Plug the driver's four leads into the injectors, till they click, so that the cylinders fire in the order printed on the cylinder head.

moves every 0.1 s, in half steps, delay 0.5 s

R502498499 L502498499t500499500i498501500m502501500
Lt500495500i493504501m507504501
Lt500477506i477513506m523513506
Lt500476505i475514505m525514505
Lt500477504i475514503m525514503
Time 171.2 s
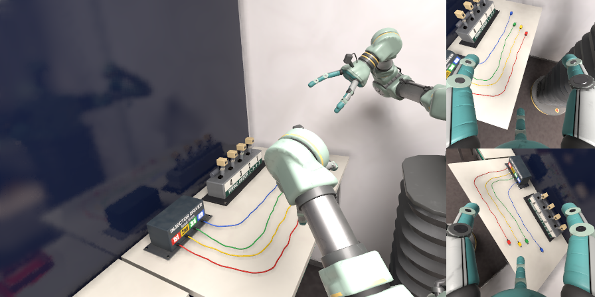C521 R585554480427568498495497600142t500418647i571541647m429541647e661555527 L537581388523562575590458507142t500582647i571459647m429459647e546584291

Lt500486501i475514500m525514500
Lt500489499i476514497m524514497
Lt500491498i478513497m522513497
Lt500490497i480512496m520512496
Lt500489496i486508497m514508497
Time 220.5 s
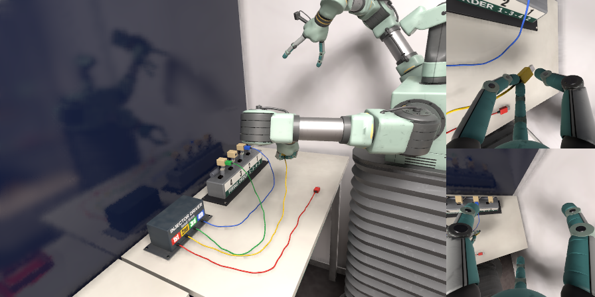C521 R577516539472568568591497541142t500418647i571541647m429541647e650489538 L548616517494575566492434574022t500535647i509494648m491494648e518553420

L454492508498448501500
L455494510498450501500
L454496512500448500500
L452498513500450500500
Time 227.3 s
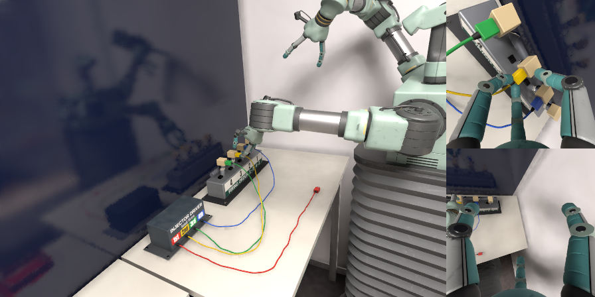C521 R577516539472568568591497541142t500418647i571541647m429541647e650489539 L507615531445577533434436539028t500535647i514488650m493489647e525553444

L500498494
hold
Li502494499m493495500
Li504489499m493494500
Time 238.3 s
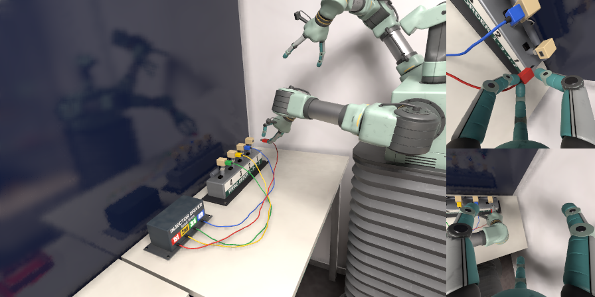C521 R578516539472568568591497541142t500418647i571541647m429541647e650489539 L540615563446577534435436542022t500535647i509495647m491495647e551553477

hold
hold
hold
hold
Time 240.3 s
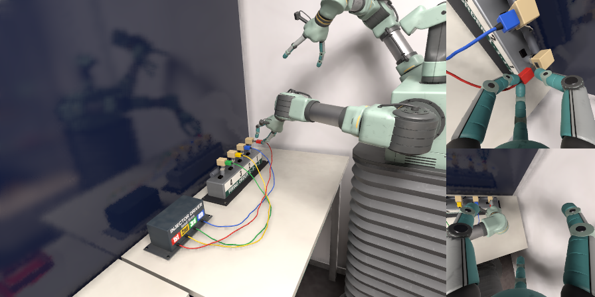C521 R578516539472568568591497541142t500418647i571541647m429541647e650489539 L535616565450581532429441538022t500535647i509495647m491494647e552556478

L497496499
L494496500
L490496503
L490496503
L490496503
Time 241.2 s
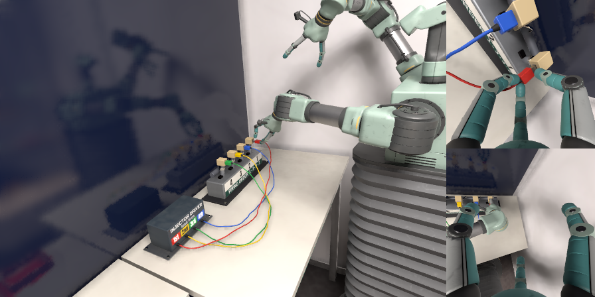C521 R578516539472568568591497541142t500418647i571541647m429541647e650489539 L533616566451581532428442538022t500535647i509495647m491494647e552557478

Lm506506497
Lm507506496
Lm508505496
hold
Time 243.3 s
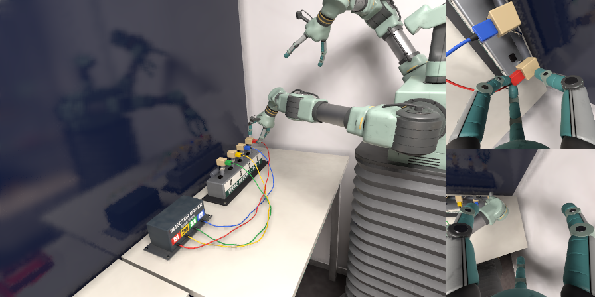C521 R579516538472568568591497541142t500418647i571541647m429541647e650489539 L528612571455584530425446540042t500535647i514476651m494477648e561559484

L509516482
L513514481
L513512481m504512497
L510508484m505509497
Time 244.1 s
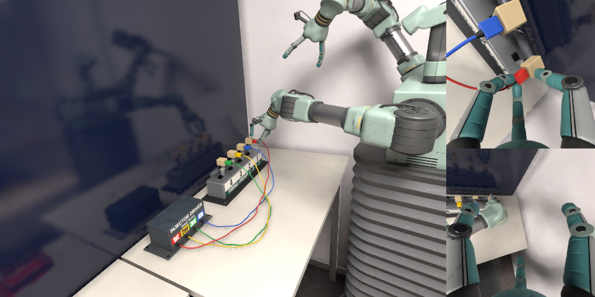C521 R577517539472568568591497541142t500418647i571541647m429541647e650489539 L530615569453583531427444539026t500535647i512491649m492491648e554558480

hold
Li502498500m498498500
Li504497500m496497500
Li505496501m494496500
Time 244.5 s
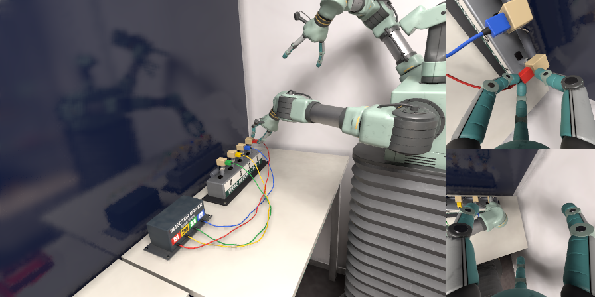C521 R578516539472568568591497541142t500418647i571541647m429541647e650489539 L531616568452582532427443538021t500535647i510497647m491498648e553557479

Li502498501m495496500
Li499500500m498498500
L503498497i498500500m501499500
Li498499499m503499499
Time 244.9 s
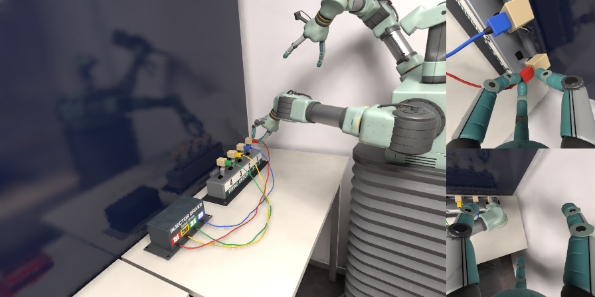C521 R578516539472568568591497541142t500418647i571541647m429541647e650489539 L531616568452582531427443538022t500535647i511497647m490498648e553557479

hold
Li500499499
hold
hold
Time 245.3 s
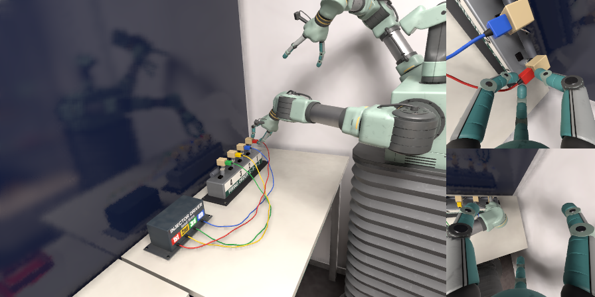C521 R578516539472568568591497541142t500418647i571541647m429541647e650489539 L531616568452582531427443538027t500535647i512495648m486495648e553557479

L503490495t500497500i516490500m484490500
L508480491t500505500i523486500m476486500
L516460483500502500500t500510500i525485500m475485500
L523442472500506500500
L533424456500514500500
L538414440500522500500
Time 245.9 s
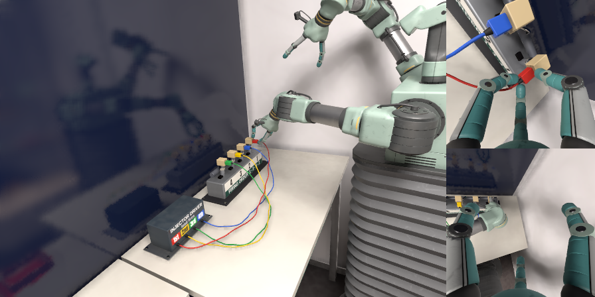C521 R578516539472568568591497541142t500418647i571541647m429541647e650489539 L531616568452582531427443538028t500535647i514492647m486492647e553557479

L545408428500528500500
L545410423500528500500
L545420428499522498500
L539432436499516498500
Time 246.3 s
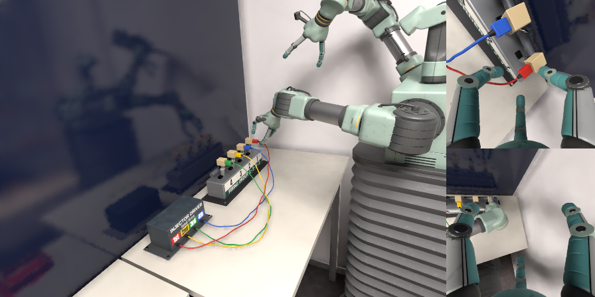C521 R578516539472568568591497541142t500418647i571541647m429541647e650489539 L535607564453582533429443541072t500545647i538478647m462478647e550551476

L529450451
L521466466
L512482479
hold
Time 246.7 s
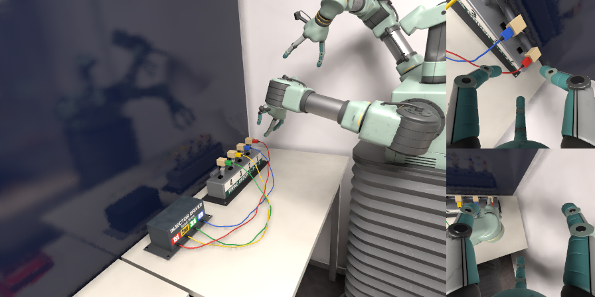C521 R578516539472568568591497541142t500418647i571541647m429541647e650489539 L541595554458582539435442550074t500545647i539478647m461477647e542539465

L503494495
hold
hold
hold
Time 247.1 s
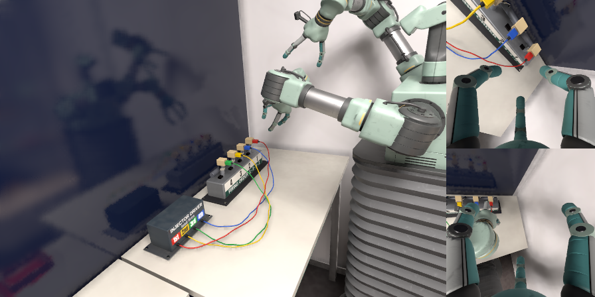C521 R578516539472568568591497541142t500418647i571541647m429541647e650489539 L545589548460582541437443552074t500545647i539478647m461477647e539534460

hold
L501498497
hold
hold
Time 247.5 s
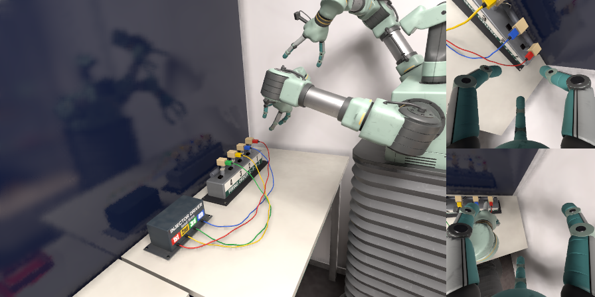C521 R578516539472568568591497541142t500418647i571541647m429541647e650489539 L545589547460582541437443553074t500545647i539478647m461477647e539534460

hold
hold
hold
hold
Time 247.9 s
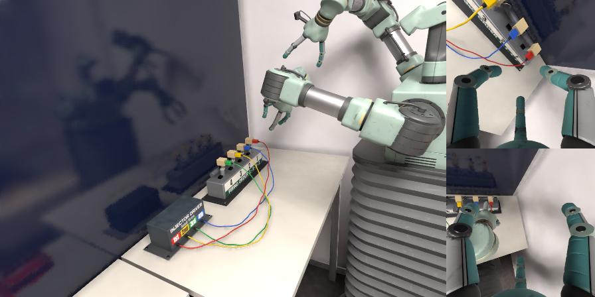C521 R578516539472568568591497541142t500418647i571541647m429541647e650489539 L545589547460582541437443553074t500545647i539478647m461477647e539534460

hold
hold
hold
hold
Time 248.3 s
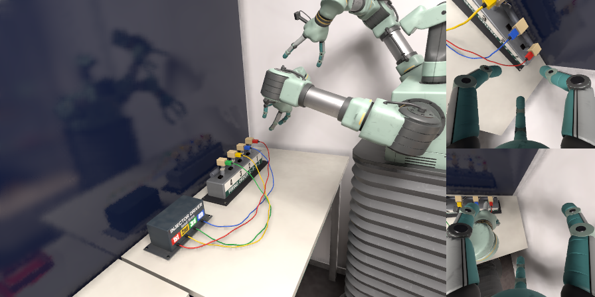C521 R578516539472568568591497541142t500418647i571541647m429541647e650489539 L545589547460582541437443553074t500545647i539478647m461477647e539534460

done
